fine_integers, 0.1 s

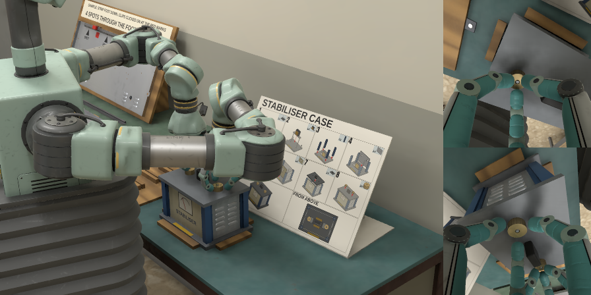R 425 9 145, -6 19 -98, -79 59 17, 33, tips 0 -25 146, 21 12 147, -21 13 146. L 389 124 152, 0 0 -100, 96 -28 0, 13, tips 0 15 144, 13 -6 144, -12 -8 145. Base. Camera -60 -1397 909, 30 86 -41, 94 -35 -3
42528,941,14525,-13765,27717,3134,3289,0,-2471,14628,2125,1189,14682,-2062,1282,14616,38871,12418,15174,25135,18809,19,1253,0,1453,14394,1263,-555,14400,-1232,-758,14460,0,0,0

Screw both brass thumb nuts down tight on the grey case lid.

42460,926,14574,-13763,27708,3129,3272,0,-2396,14629,2108,1193,14687,-2046,1309,14623,38855,12418,15785,25123,18814,52,4374,0,3003,14687,2610,-1489,14638,-2541,-1430,14672,-2,-2,-2
